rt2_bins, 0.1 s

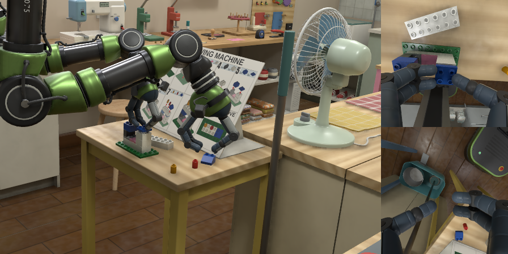R 400 -358 907, -1 1 -100, -59 81 1, 22, tips 0 -20 130, 12 19 130, -12 19 130. L 461 -31 854, 0 0 -100, 0 -100 0, 21, tips 0 19 129, 12 -19 131, -12 -19 131. Base. Camera -342 -1149 1323, 62 72 -32, 77 -64 6

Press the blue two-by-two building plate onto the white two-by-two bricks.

0 128 128 128 128 128 128 211 128 128 128 128 128 128 128 128 128 128 128 127 128 128 128 242 128 128 128 128 128 128 128 128 128 128 128 128
